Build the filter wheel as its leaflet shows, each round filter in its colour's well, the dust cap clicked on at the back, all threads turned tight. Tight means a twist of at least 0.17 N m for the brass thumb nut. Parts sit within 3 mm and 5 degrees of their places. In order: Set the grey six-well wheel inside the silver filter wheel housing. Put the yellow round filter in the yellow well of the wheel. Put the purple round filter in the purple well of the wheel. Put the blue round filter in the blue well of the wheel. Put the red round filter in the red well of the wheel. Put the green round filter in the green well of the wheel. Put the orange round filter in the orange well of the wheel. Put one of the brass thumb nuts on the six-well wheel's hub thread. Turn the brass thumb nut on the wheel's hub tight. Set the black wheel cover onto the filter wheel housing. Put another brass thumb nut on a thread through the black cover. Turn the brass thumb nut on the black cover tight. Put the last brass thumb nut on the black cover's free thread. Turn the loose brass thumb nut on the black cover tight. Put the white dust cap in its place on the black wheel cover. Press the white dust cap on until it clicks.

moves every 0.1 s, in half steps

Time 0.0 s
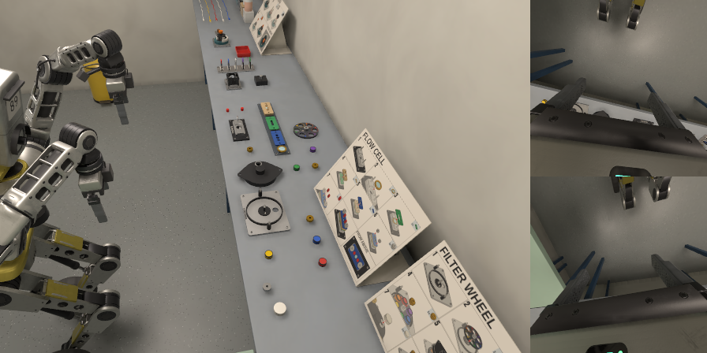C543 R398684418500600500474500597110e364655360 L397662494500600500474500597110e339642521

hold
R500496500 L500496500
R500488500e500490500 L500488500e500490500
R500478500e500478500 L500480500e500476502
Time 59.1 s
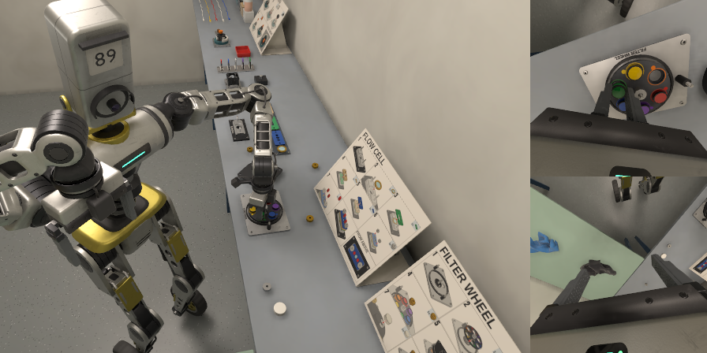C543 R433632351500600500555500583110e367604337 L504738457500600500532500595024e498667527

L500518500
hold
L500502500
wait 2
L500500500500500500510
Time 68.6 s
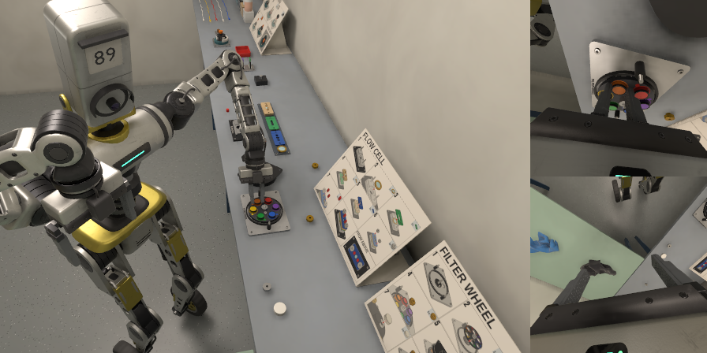C543 R433632351500600500555500583110e367603337 L501739473508591460598500520034e473648550

hold
hold
L500488500500500500505
L500466500
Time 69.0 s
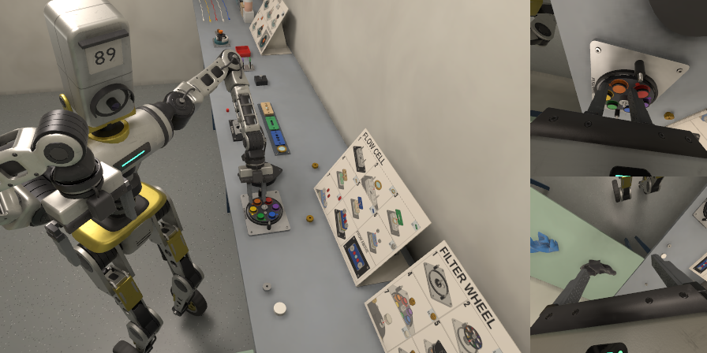C543 R433632351500600500555500583110e367603337 L501737473508591460598500520035e473648550

L510450497502494500504e481492507
L530444490508486501500e495506503
L547456484512478504500
L557478482514474504500
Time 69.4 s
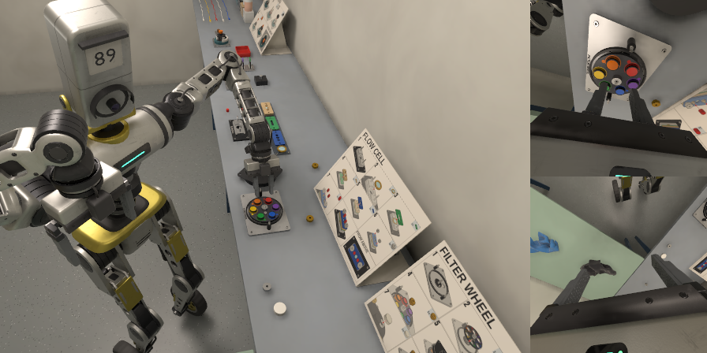C543 R433632351500600500555500583110e367604337 L508727471511594467595500532039e472649551

L561496480515472506500
L564502479515470506500
L561502480513470506500
L559500480513470506500
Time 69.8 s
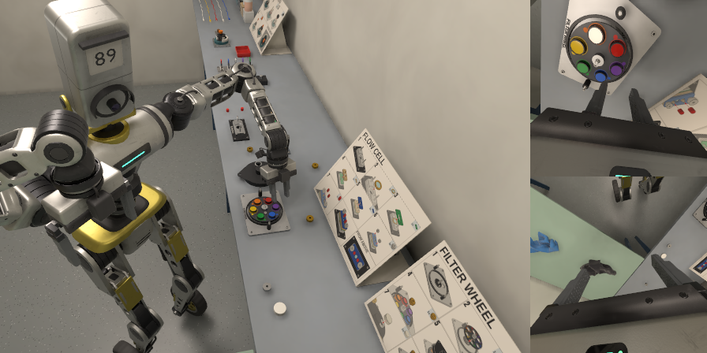C543 R433632351500600500555500583110e367604337 L522727466512597480585500552039e485656543

L559500480513470508500
L559502480513470510500
L559500480513470510500
L557500480513472510500
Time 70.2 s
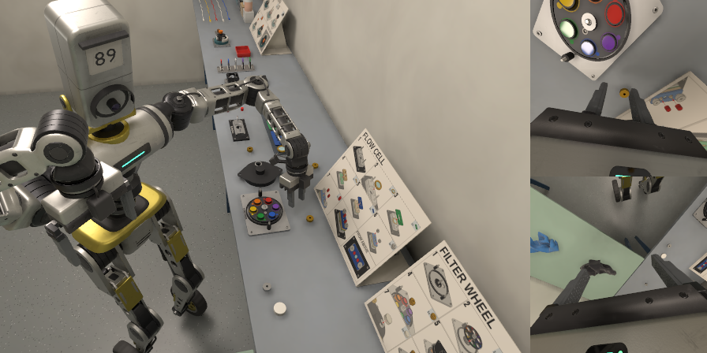C543 R433632351500600500555500583110e367604337 L535727462507599492571501571039e496662531

L555502480511472510500
L555502480509472509500
L543510484507478509500
L525526492505488505500
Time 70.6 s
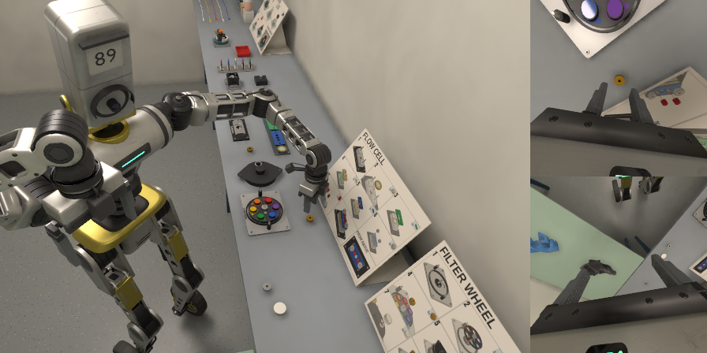C543 R433632350500600500555500583110e367604337 L546728458500600499557501582039e504665518

L510528497504494501500
L504514499500498500500e503500494
Le502494498
hold
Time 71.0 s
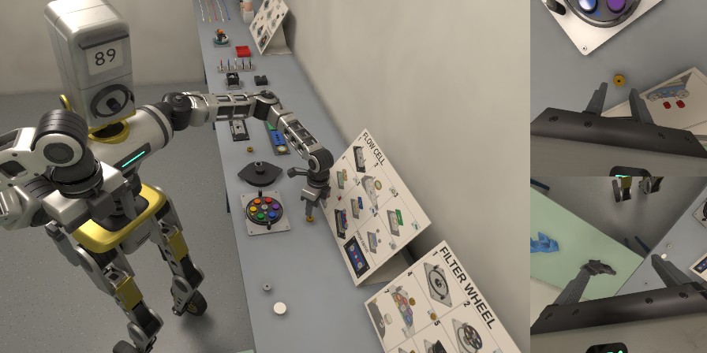C543 R433632351500600500555500583110e367604337 L547731458500600500556500583039e505666516

hold
hold
L500520500
L500540500
L500546500
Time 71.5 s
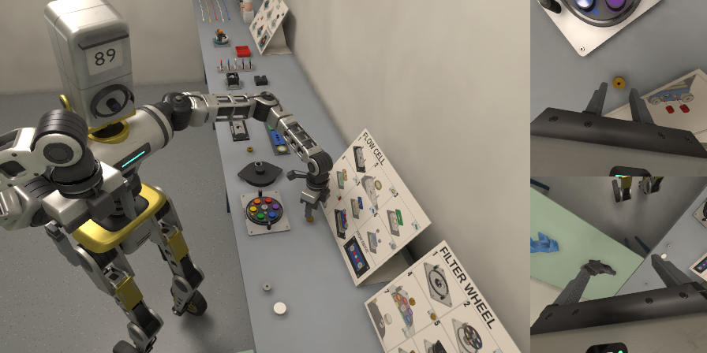C543 R433632351500600500555500583110e367604337 L547736458500600500556500583039e505667515

L500540500
L500534500
L500528500
L500514500
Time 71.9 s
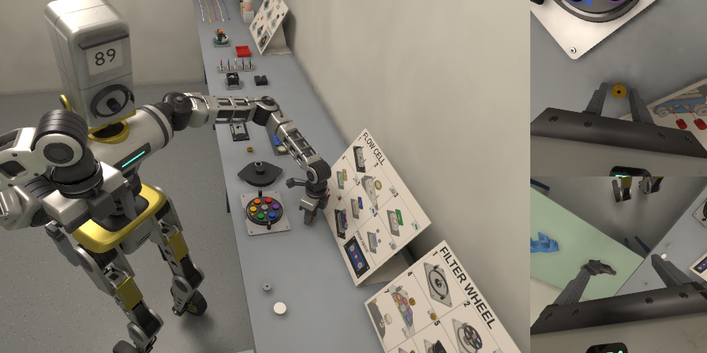C543 R433632351500600500555500583110e367604337 L547743458500600500556500583039e505670514

L500504500
hold
hold
L500500500500500500461
hold
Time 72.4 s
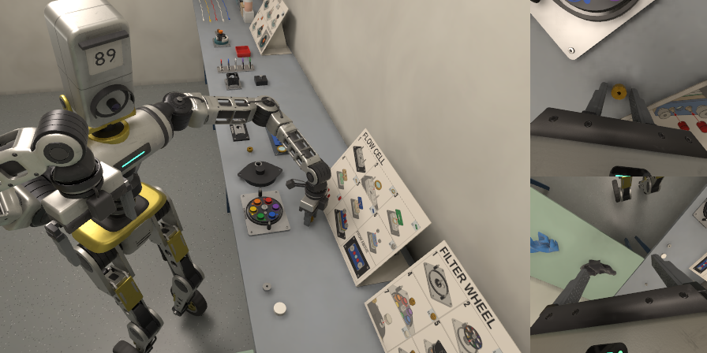C543 R433632351500600500555500583110e367604337 L547744458500600500556500583031e505671514

hold
hold
L500486500
L500464500
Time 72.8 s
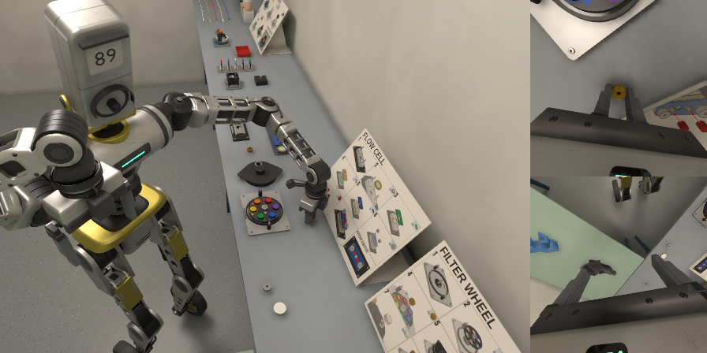C543 R433632351500600500555500583110e367604337 L547743458500600500556500583024e505670514

L492440503500496500500
L475424505500488500500
L454430510500480500500
L435454515502472500500
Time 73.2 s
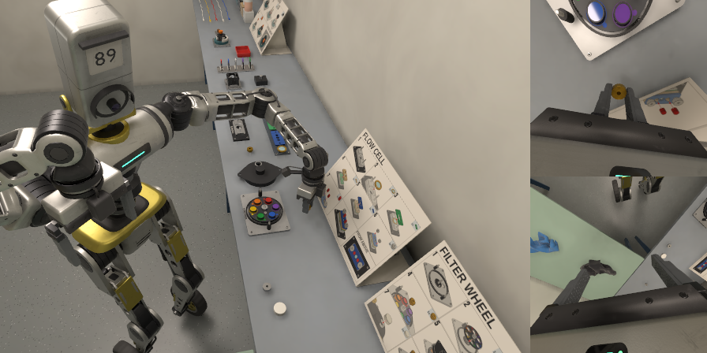C543 R433632351500600500555500583110e367604337 L541729459501600500548500588024e503665520

L425478518502466502500
L421494517500464502500
L419500517500464500500
L421500517500464500500
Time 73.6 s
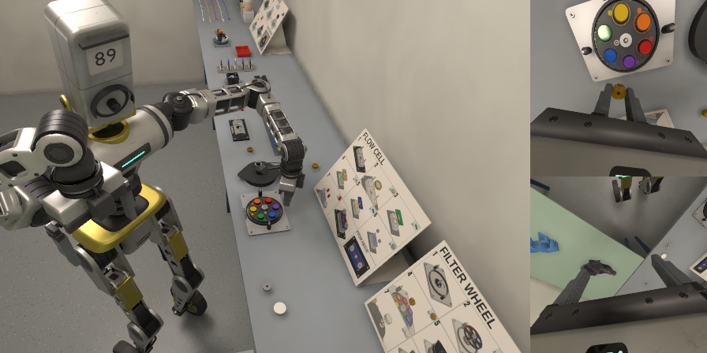C543 R433632351500600500555500583110e367604337 L524726463501600500524500597024e497663529

L423500517500466502500
L425502518500468502500
L441512514500474502500
L471530506500486500500
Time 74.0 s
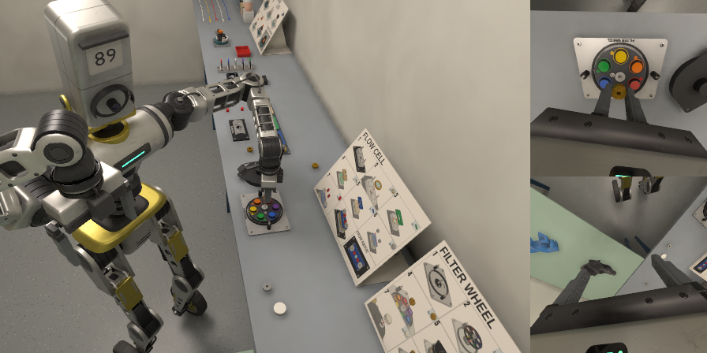C543 R433632351500600500555500583110e367604337 L508727466500600500500500600024e492661536

L492532501
L500516500
hold
hold
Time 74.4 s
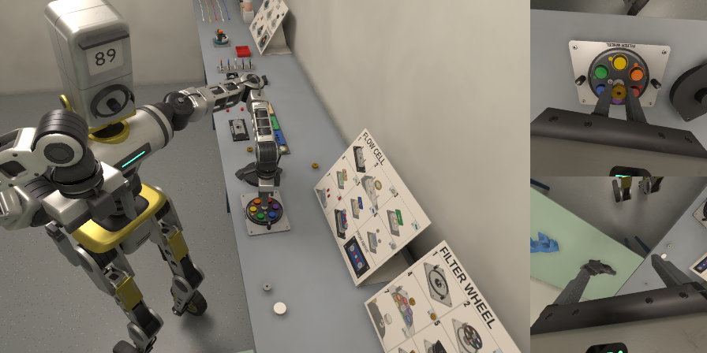C543 R433632351500600500555500583110e367604337 L507731466500600500498500600024e492662535

hold
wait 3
L500502500
L500506500
L500516500
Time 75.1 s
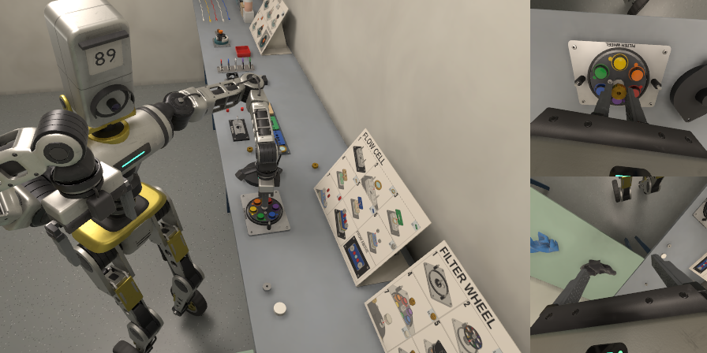C543 R433632351500600500555500583110e367604337 L507732466500600500498500600024e492662535

L500524500
L500518500
hold
hold
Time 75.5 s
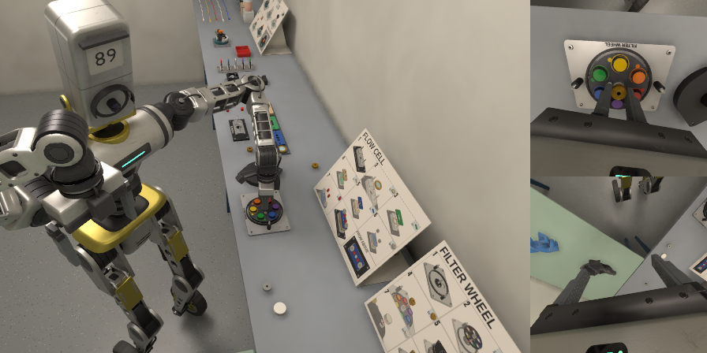C543 R433632351500600500555500583110e367604337 L507735466500600500498500600024e493663535

hold
L500498500500542500500e502494498
L500498498500586500500
L500498498500602500500
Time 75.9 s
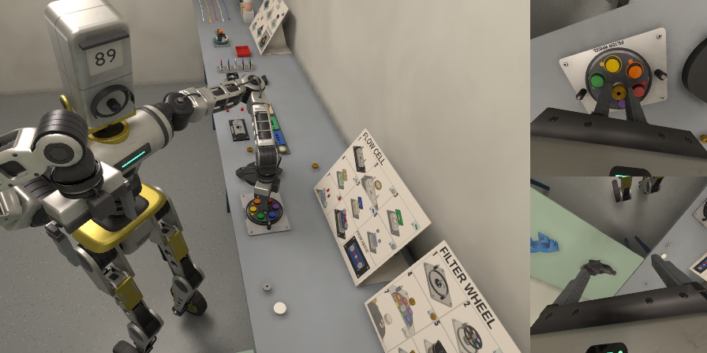C543 R433632351500600500555500583110e367604337 L507735466500600500539500592024e493662535

L500498500500602500500
L500498500500602500500
L498498500500602500500
L500498500500602500500
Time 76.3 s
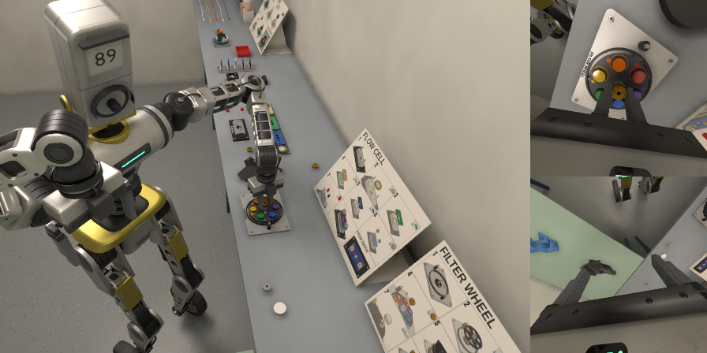C543 R433632351500600500555500583110e367604337 L507735466500600500592500538024e493662535

L500498500500602502500
L500498500500602500500e502492500
L500498500500602500500
L500498500500602500500
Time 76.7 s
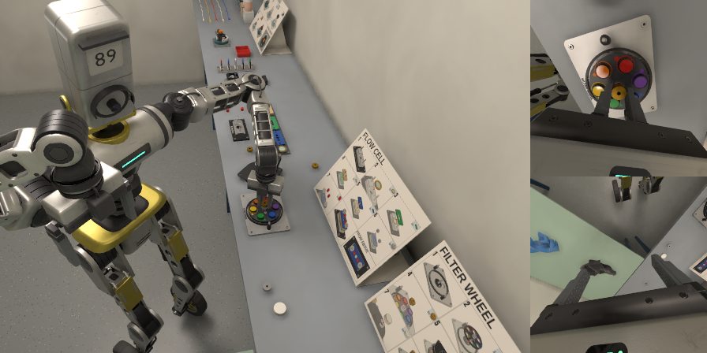C543 R433632351500600500555500583110e367604337 L507735466500600500593500462024e493661534

L500498500500602500500
L500498500500602500500
L500498500500604500500
L500498502500604500500
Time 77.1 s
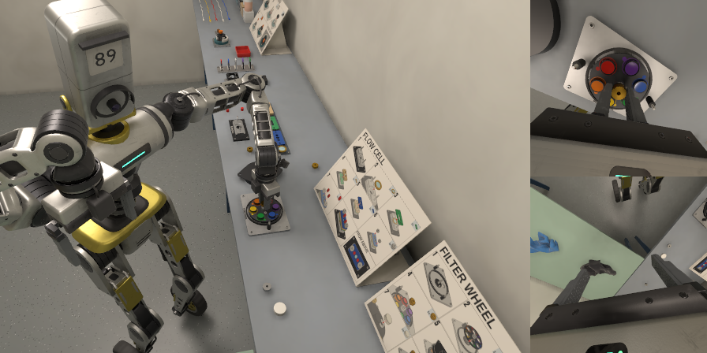C543 R433632351500600500555500583110e367604337 L507735466500600500539500408024e493661535

L500498500500602500500
L500498500500602500500
L502498500500602500500
L502498500500602500500
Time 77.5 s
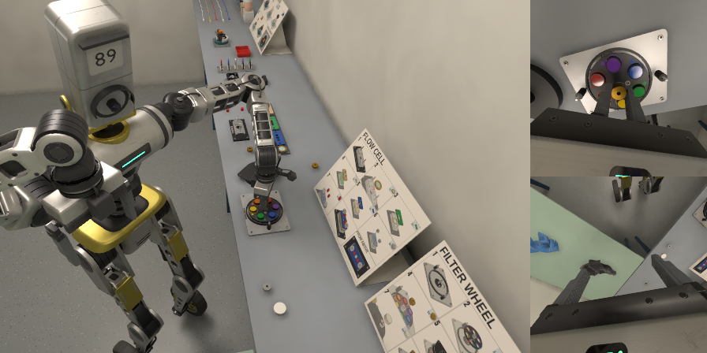C543 R433632351500600500555500583110e367604337 L507735466500600500463500407024e493662535

L502498500500602500500e502492498
L502498500500602500500
L502498500500596500500
L502498500500560500500
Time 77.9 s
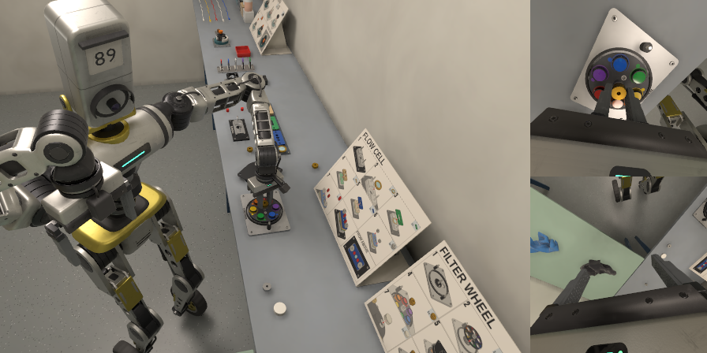C543 R433632351500600500555500583110e367604337 L507735467500600500411500454024e493661535

hold
L500498500500502500500
hold
L500498500500500500510
hold
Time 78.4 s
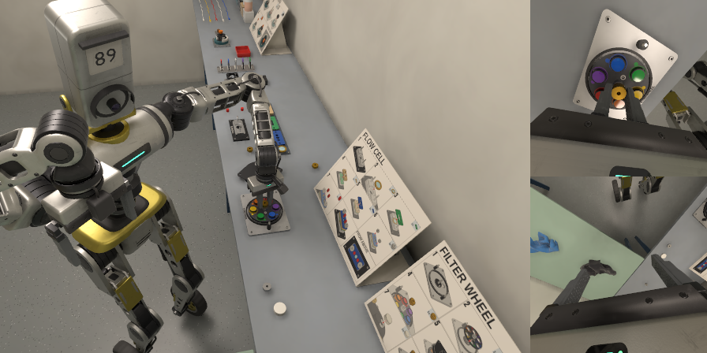C543 R433632351500600500555500583110e367604337 L507735467500600500409500458025e493661535

hold
hold
L500502500500492500500
L500502500500456500500
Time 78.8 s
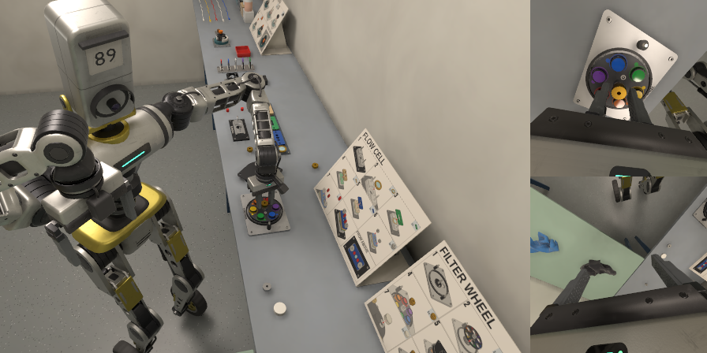C543 R433632351500600500555500583110e367604337 L507735467500600500411500455034e493661535

L500500500500418500500
L500500500500402500500
L500500500500398500500
L500500500500398500500
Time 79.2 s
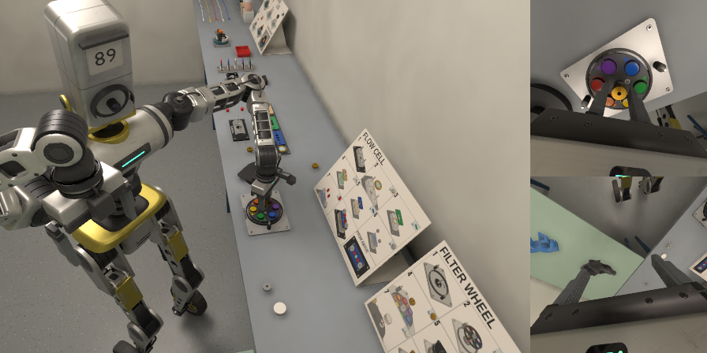C543 R433632351500600500555500583110e367604337 L507735467500600500459500409034e493661535

L500500500500398500500
L500500500500398500500
L500500500500398500500
L500500500500398500500e502496498
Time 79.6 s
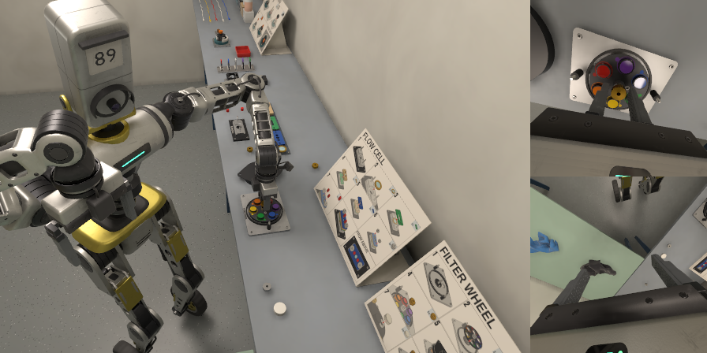C543 R433632351500600500555500583110e367604337 L507735466500600500535500406034e493662535

L500500500500398500500
L500500498500398500500
L498500500500398502500
L500500500500398500500
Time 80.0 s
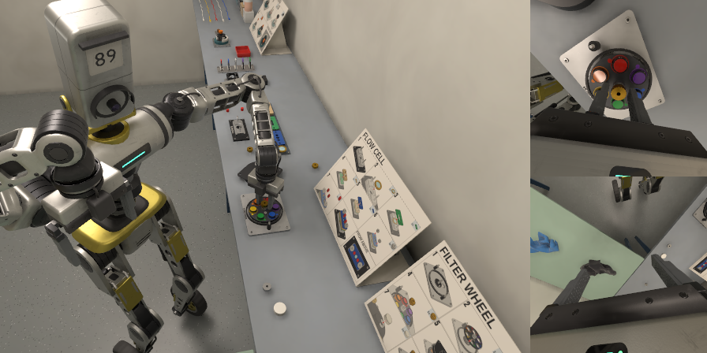C543 R433632351500600500555500583110e367604337 L507735466500600499591500458034e493661535

L500500500502398500500
L500500500500398500500
L500500500500398500500
L500500500500398500500
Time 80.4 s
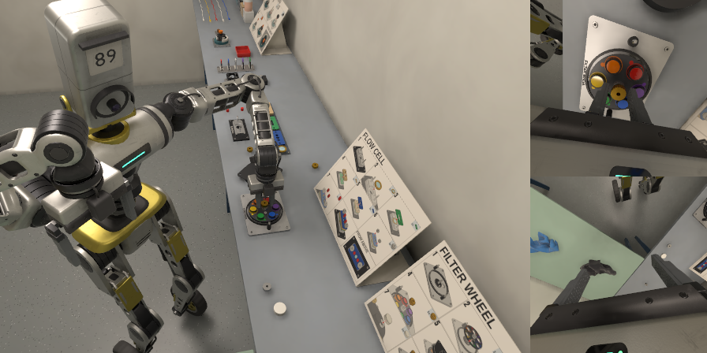C543 R433632351500600500555500583110e367604337 L507735466500600500594500534034e493662535

L500500500500398500500
L500500500500398500500e502494498
L500500500500400500500
L500500500500400500500
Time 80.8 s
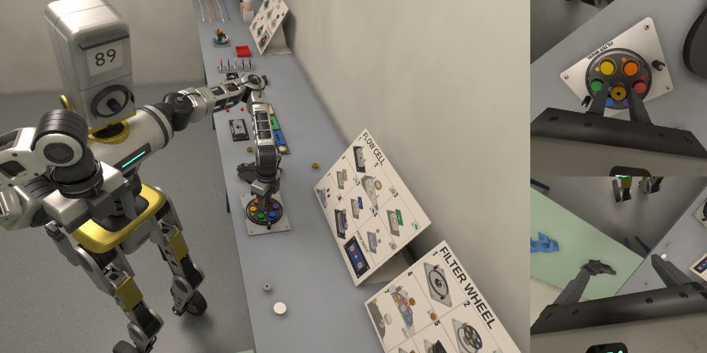C543 R433632351500600500555500583110e367604337 L507735466500600500544500590034e493662535

L500500500500398500500
L500500500500398500500
L500500500500398500500
L500500500500398500500
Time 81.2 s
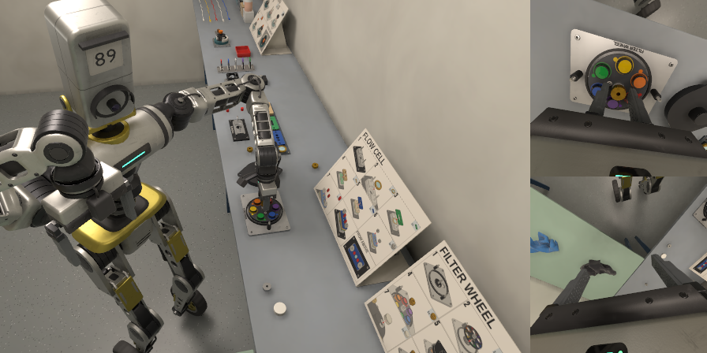C543 R433632351500600500555500583110e367604337 L507735466500600500468500595034e493662535

L500500500500398500500
L500500500500398500500
L500500500500404500500
L500500500500440500500
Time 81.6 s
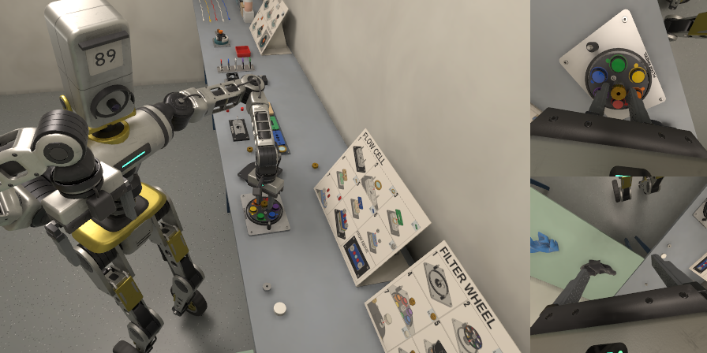C543 R433632351500600500555500583110e367604337 L507735466500600500412500547034e492663535

hold
hold
L500500500500500500466
hold
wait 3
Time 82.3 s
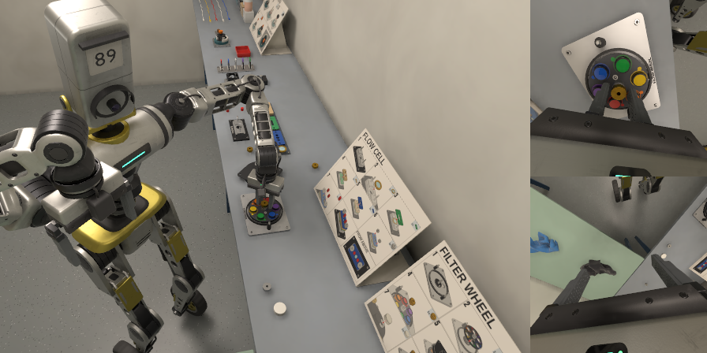C543 R433632351500600500555500583110e367604337 L507735466500600500408500539034e492663535

hold
hold
hold
L500500500500508500500
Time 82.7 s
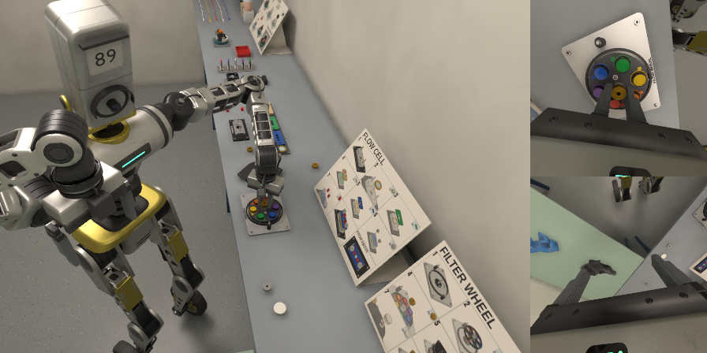C543 R433632351500600500555500583110e367604337 L507735466500600500408500539024e492663535

L500500500500544500500
L500500500500582500500
L500500500500598500500e502494498
L500500500500600500500
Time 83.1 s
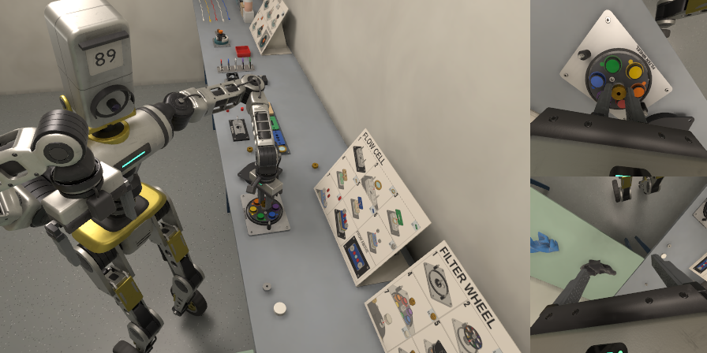C543 R433632351500600500555500583110e367604337 L507735466500600500439500579024e493662535

L500500500500602500500
L500500500500602500500
L500500500500602500500
L500500500500602500500
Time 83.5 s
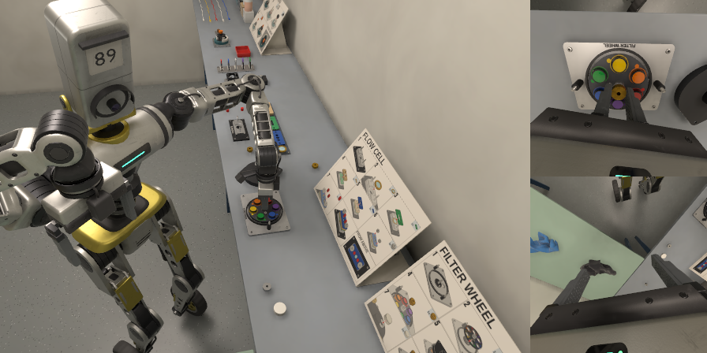C543 R433632351500600500555500583110e367604337 L507735466500600500512500599024e493662535

L500500500500602500500
L500500500500602500500
L500500500500602500500
L500500500500600502500
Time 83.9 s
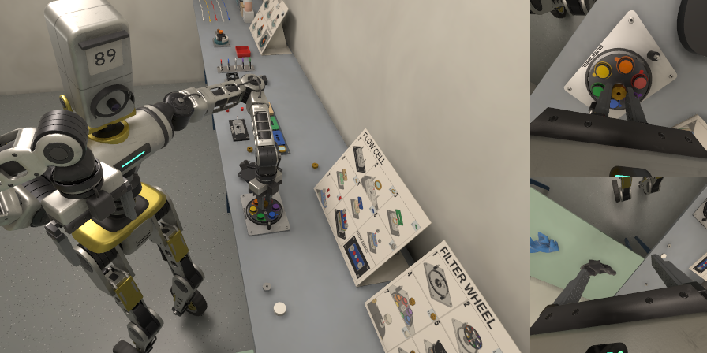C543 R433632351500600500555500583110e367604337 L507735466500600500578500563024e493662535

L500500500500600502500e502494500
L500500500500602500500
L500500500500602500500
L500500500500602500500
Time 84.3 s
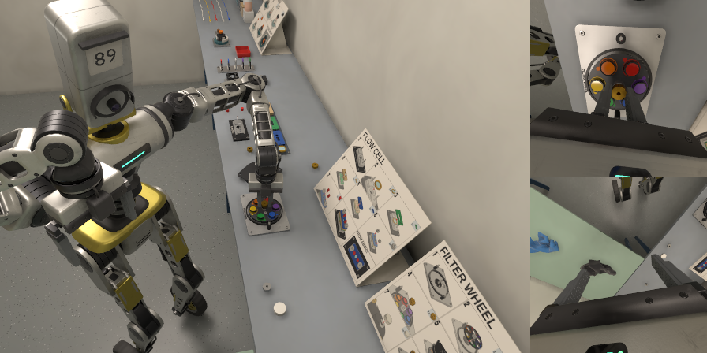C543 R433632351500600500555500583110e367604337 L507735466500600500600500491024e493662535

L500500500500602500500
L500500500500602500500
L500500500500602502500
L500500500500602502500
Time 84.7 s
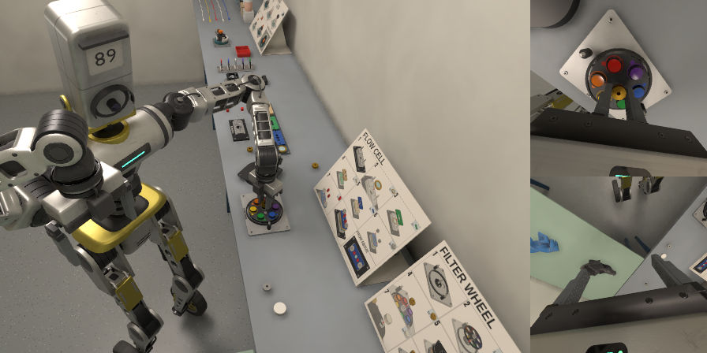C543 R433632351500600500555500583110e367604337 L507735466500600500565500424024e493662535

L500500500500602500500e502494498
L500500500500602500500
L500500500500602500500
L500500500500602500500
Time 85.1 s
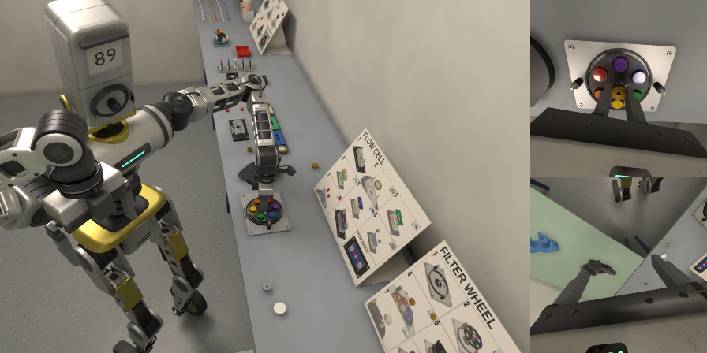C543 R433632351500600500555500583110e367604337 L507735466500600500493500400024e493661534

L500500500500602500500
L500500500500600500500
L500500500500600500500
L500500500500596500500
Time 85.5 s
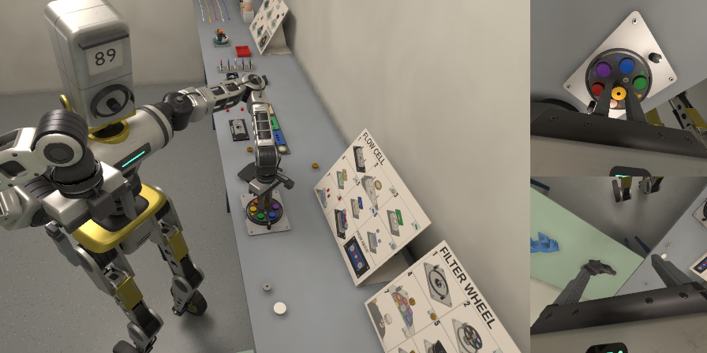C543 R433632351500600500555500583110e367604337 L507735466500600500425500433024e493661535

L500500500500560500500
hold
hold
L500500500500500500500
hold
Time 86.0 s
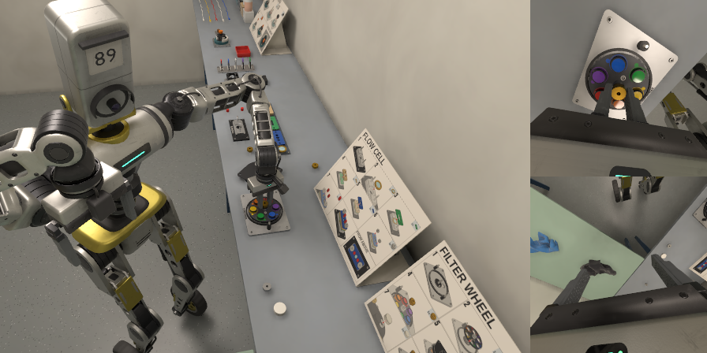C543 R433632351500600500555500583110e367604337 L507735466500600500410500455024e493661535

L500500500500500500510
hold
hold
hold
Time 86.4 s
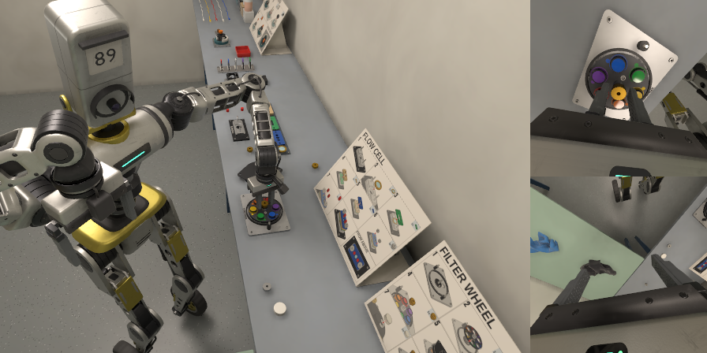C543 R433632351500600500555500583110e367604337 L507735466500600500410500456034e493661535

L500500500500492500500
L500500500500454500500
L500500500500414500500e502496498
L500500500500394500500
